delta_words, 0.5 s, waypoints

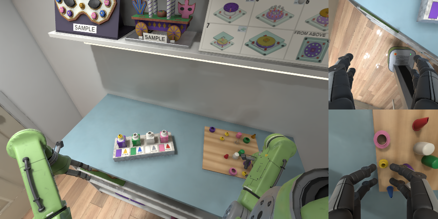R 432 726 280, 0 100 0, 25 0 97, 28, tips 19 -22 146, 18 22 146, -18 22 146, -18 -22 147. L -391 610 219, 0 100 0, 99 0 17, 126, tips 18 74 147, 18 -74 147, -18 -74 147, -18 74 147. Base. Head -10 45. Camera 776, 0 71 71, 100 0 0

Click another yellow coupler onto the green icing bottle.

R down 17 tipaway 0 close 1t500500500i500500500m500501500r500500500 L right 0 B500500500
